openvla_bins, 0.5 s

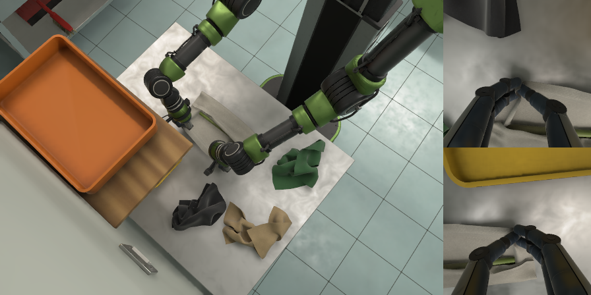R -138 -86 1359, -1 27 96, -76 -63 17, 0, tips 0 -6 145, 12 3 146, -12 4 147. L 2 55 1344, 2 30 95, -75 -62 21, 0, tips 0 8 145, 12 -1 146, -12 -1 147. Base. Camera 2141, 0 -28 -96

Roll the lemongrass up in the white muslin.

128 128 128 128 128 128 0 128 128 128 128 128 128 128 128 128 130 123 117 128 128 128 0 128 128 128 128 128 128 128 128 128 128 128 128
